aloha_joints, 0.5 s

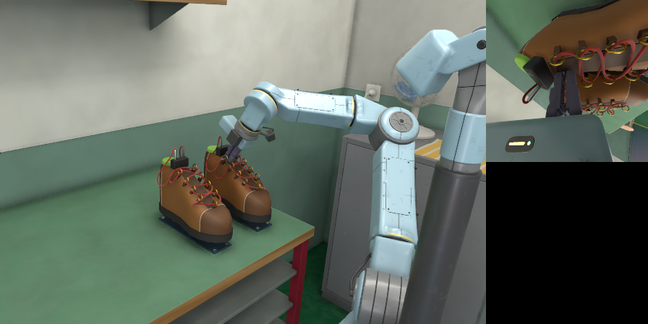R joints -114 -48 -74 101 -86 82 -69, 564 -40 172, 48 9 -87, -88 1 -48, 4. Torso joints 340. Base. Camera -193 708 563, 64 -68 -36, -71 -70 5
[-1.994, -0.843, -1.300, 1.758, -1.494, 1.431, -1.211, 0.06, 0.340, 0.000, 0.000, 0.000]

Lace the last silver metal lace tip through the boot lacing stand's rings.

[-2.063, -0.605, -1.492, 1.740, -1.584, 1.596, -1.028, 0.00, 0.340, 0.000, 0.000, 0.000]
